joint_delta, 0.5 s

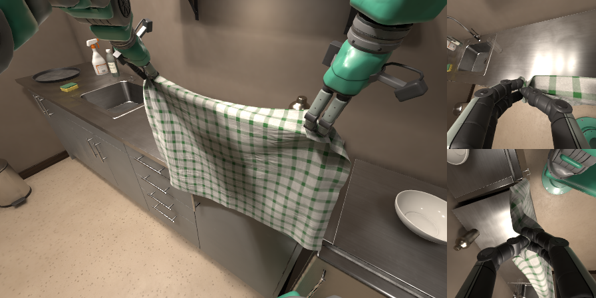R joints 4 -9 5 21 -14 36 -121, 275 -307 396, 24 -7 -97, -38 91 -16, 0, tips 0 2 142, 12 8 147, -12 13 143. L joints -21 4 0 15 -3 21 58, 670 -10 396, 64 -20 -74, -66 -64 -40, 0, tips 0 7 144, 12 -4 144, -12 -4 146. Camera 31 -28 593, 74 -25 -63, -32 -95 0

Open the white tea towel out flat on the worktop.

R405511472469538516435500t500531474i500467479m500478489 L532483517518475452460500t500464472i500525484m500532479
